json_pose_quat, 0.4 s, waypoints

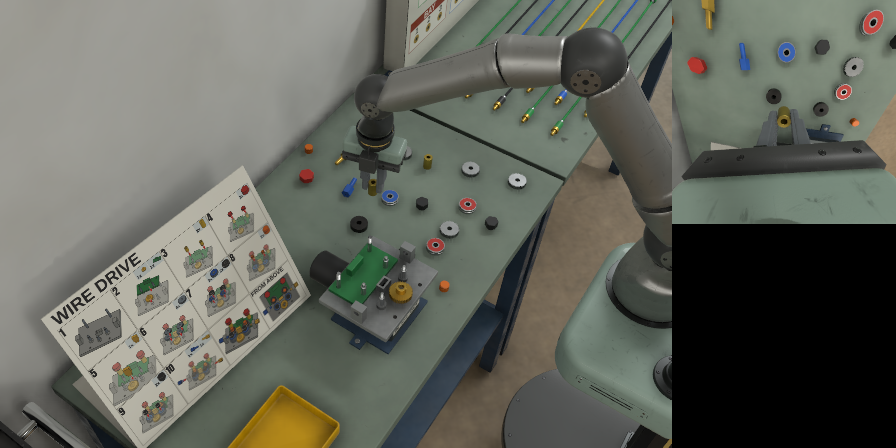R 573 136 134, 0 0 -100, -97 -26 0, 18. Base. Camera 43 991 1249, 37 -51 -78, -82 -58 -1
{"arm": {"position": [0.573, 0.136, 0.134], "rotation": [0.000, 0.793, -0.610, 0.000], "gripper": 0.018}, "base": [0.000, 0.000, 0.000]}

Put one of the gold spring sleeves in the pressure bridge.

{"arm": {"position": [0.531, 0.265, 0.175], "rotation": [0.001, 0.793, -0.609, -0.002], "gripper": 0.000}}
